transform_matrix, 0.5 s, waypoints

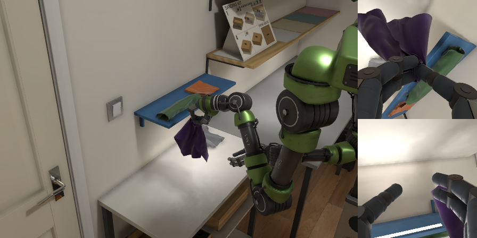R 442 -75 159, 83 26 -49, -27 96 6, 40, tips 0 -29 146, 12 28 146, -12 28 146. L 556 73 384, 63 -13 -76, 72 47 51, 0, tips 0 6 143, 12 -8 145, -12 -8 145. Camera -189 1071 1093, 55 -67 -50, -76 -64 1
right matrix: -0.485 -0.267 0.833 0.442 -0.083 0.962 0.260 -0.075 -0.870 0.057 -0.489 0.159; gripper: 0.040; thumb: 0.000 -0.029 0.146; index: 0.012 0.028 0.146; middle: -0.012 0.028 0.146
left matrix: -0.289 0.720 0.631 0.556 0.875 0.467 -0.133 0.073 -0.390 0.513 -0.765 0.384; gripper: 0.000; thumb: 0.000 0.006 0.143; index: 0.012 -0.008 0.145; middle: -0.012 -0.008 0.145

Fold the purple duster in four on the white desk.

right matrix: -0.456 -0.192 0.869 0.436 -0.062 0.981 0.184 -0.069 -0.888 0.030 -0.460 0.157; thumb: 0.000 -0.029 0.145; index: 0.012 0.027 0.146
left matrix: -0.508 0.543 0.668 0.551 0.647 0.753 -0.120 0.052 -0.568 0.371 -0.734 0.384; thumb: 0.000 0.001 0.141; index: 0.012 -0.004 0.143; middle: -0.012 -0.004 0.143
